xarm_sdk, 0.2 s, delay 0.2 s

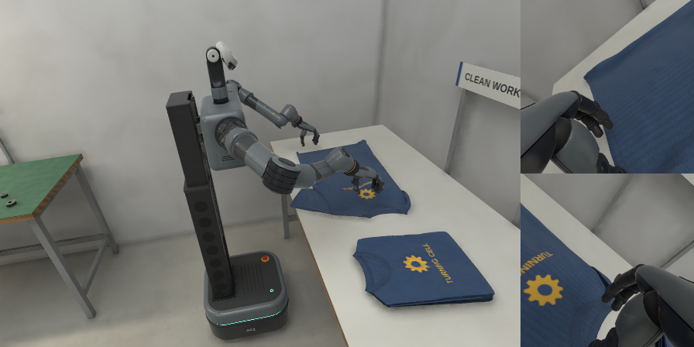R 575 -248 911, 13 1 -99, 99 4 13, 52, tips 17 12 124, 27 81 124, 6 81 125, -16 81 121. L 496 322 877, 0 0 -100, -100 -3 0, 52, tips 17 -12 124, 27 -81 125, 6 -81 125, -16 -81 121. Base. Camera 75 -1249 1655, 7 86 -51, 98 -14 -11
right.set_servo_cartesian([574.6, -248.4, 911.2, 172.3, -0.3, 92.5])
right.set_gripper_position(463)
right.move_thumb(16.6, 12.4, 123.6)
right.move_index(26.7, 81.1, 124.3)
right.move_middle(5.6, 81.2, 124.8)
right.move_ring(-15.7, 81.3, 121.3)
left.set_servo_cartesian([495.9, 321.9, 877.1, -180.0, -0.2, -88.3])
left.set_gripper_position(464)
left.move_thumb(16.9, -12.2, 124.0)
left.move_index(26.7, -81.1, 124.9)
left.move_middle(5.6, -81.1, 124.6)
left.move_ring(-15.6, -81.1, 120.9)
base.move(0.0, 0.0, 0.0)

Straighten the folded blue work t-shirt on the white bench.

right.set_servo_cartesian([538.6, -241.1, 885.5, 177.0, -0.5, 92.5])
right.set_gripper_position(462)
right.move_thumb(16.8, 12.0, 123.2)
right.move_index(27.1, 80.9, 124.6)
right.move_middle(5.6, 81.1, 125.5)
right.move_ring(-16.0, 81.5, 121.4)
left.set_servo_cartesian([496.1, 321.6, 863.8, -179.9, -0.3, -88.3])
left.move_thumb(17.0, -11.7, 123.5)
left.move_index(26.7, -80.7, 125.2)
left.move_middle(5.6, -81.7, 124.7)
left.move_ring(-16.1, -81.6, 120.8)
